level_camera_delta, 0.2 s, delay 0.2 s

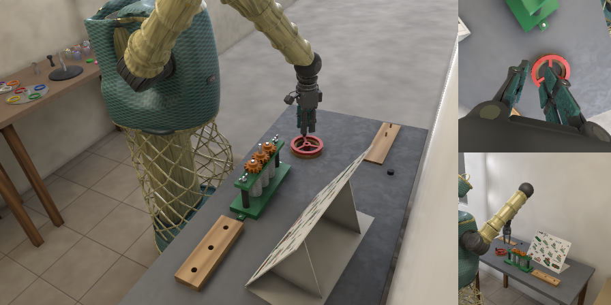R 206 706 1091, 0 100 0, -14 0 99, 30. Base. Camera 862, -6 59 81, 100 10 0

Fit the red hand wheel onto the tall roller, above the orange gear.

R520554514500513500500 B500500500
